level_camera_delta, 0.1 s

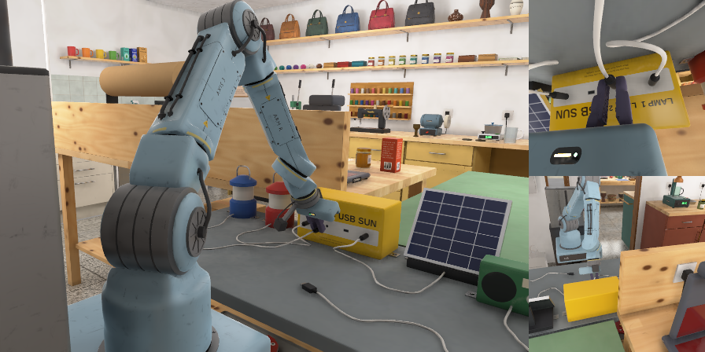R 136 314 992, 34 85 39, -75 0 66, 11. Base. Camera 379, 0 18 98, 100 -2 0

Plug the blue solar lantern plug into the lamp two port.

R504501506500497500489
